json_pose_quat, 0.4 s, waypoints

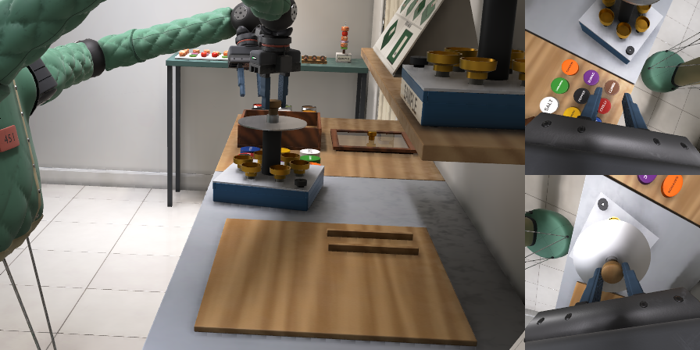R 642 326 220, 0 2 -100, 80 60 1, 34. L 571 599 198, 12 -47 -88, -97 -25 1, 37. Base. Camera 712 -1441 547, -5 96 -27, 100 6 3
{"right": {"position": [0.642, 0.326, 0.220], "rotation": [0.005, -0.450, -0.893, -0.008], "gripper": 0.034}, "left": {"position": [0.571, 0.599, 0.198], "rotation": [0.154, 0.767, -0.592, 0.194], "gripper": 0.037}, "base": [0.000, 0.000, 0.000]}

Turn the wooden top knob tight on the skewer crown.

{"right": {"position": [0.641, 0.327, 0.220], "rotation": [0.003, -0.645, -0.764, -0.001], "gripper": 0.023}, "left": {"position": [0.571, 0.600, 0.198]}}
